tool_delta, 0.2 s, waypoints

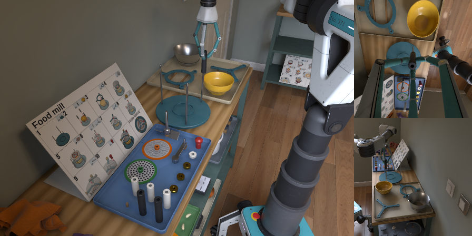R 119 467 1038, 1 100 0, 67 0 -74, 17, tips 0 -16 199, 13 6 199, -12 7 199. Base. Camera 717, 0 61 79, 100 -1 0

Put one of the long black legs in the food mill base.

R500500601500499502486t500506499i493497497m506496498 B500500500
